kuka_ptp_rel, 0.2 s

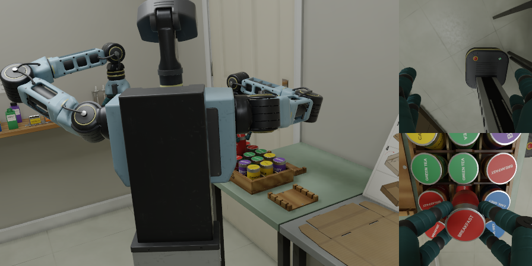R joints 76 42 -70 93 -100 100 108, 511 -193 140, 0 1 -100, -50 86 0, 29, tips 19 -22 131, 19 22 131, -19 22 131, -19 -23 131. L joints 140 64 -111 126 -59 97 -30, 346 223 293, 0 0 -100, 0 -100 0, 112, tips 19 66 131, 19 -66 131, -19 -66 131, -19 66 131. Torso joints 668. Base. Camera -956 -129 649, 95 6 -31, 4 -100 -7

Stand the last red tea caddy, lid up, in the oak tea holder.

R: PTP_REL {A1 -1.57, A2 0.24, A3 -0.73, A4 -0.01, A5 -1.16, A6 -1.81, A7 -0.30}
R: GRIP(13.4)
R: SET_index({index_x 0.0, index_y -0.9, index_z 0.0})
R: SET_middle({middle_x 0.0, middle_y -1.3, middle_z 0.0})
R: SET_ring({ring_x 0.0, ring_y 1.4, ring_z -0.6})
